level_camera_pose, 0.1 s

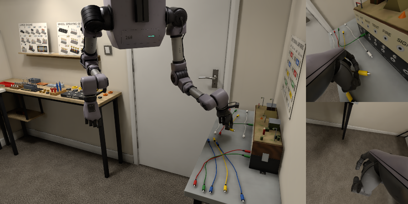R -319 510 1042, -23 87 43, 35 49 -80, 10, tips 15 29 108, 22 64 109, 5 44 74, -11 40 66, -27 38 60. L 408 587 1076, 8 95 -30, -47 -23 -85, 0, tips 14 -38 108, 21 -51 109, 5 -45 63, -12 -43 56, -28 -40 51. Base. Camera 646, -1 35 94, 100 3 0
R420627510477587543535549420010t500500500i500500500m500500500r500500500l500500500 L602647519508595470453477415000t500500500i500500500m500500500r500500500l500500500 B500500500

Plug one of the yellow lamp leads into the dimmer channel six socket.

L601647516511596476479478405000t503493496i499508495
